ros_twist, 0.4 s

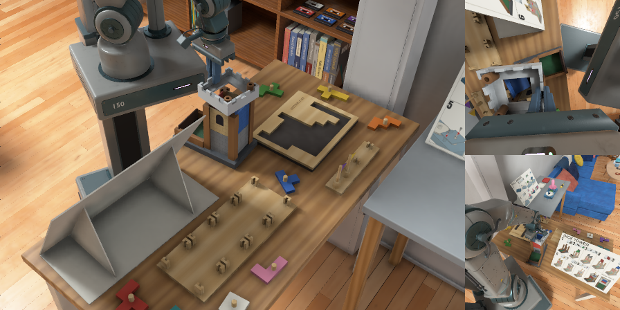R 344 158 229, 0 1 -100, -95 -30 -1, 5. Base. Camera 1383 -311 1079, -63 32 -71, 44 90 1

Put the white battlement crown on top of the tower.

twist: {linear: {x: 0.004, y: -0.021, z: -0.026}, angular: {x: 0.00, y: 0.00, z: 0.44}}
gripper: {position: 0.000}
cmd_vel: {linear: {x: 0.000, y: 0.000}, angular: {z: 0.000}}
